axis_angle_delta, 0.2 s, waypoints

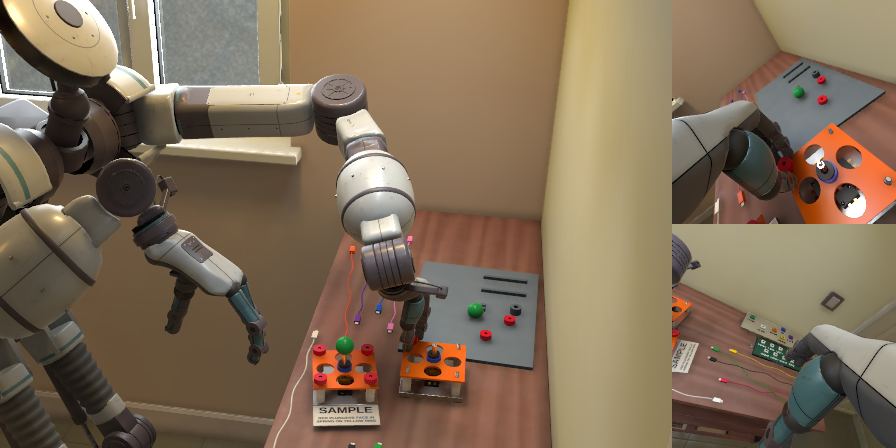R 618 -331 319, 0 0 -100, 100 0 0, 119, tips 21 -14 152, 30 130 154, 6 130 155. L 769 137 72, -1 2 -100, 9 -100 -2, 21, tips 22 -37 154, 34 -79 155, 9 -78 155. Base. Camera 1216 -1279 1059, -35 82 -45, 92 40 1

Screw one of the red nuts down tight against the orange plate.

right position: 0.0 0.0 0.0
left position: 0.0 0.0 0.1; rotation: 0.00 0.00 -1.00 13.8; gripper: 1.7; thumb: 0.0 -0.4 -0.2; index: 0.0 0.4 -0.1; middle: 0.0 0.1 -0.1
base: 0.0 0.0 0.0
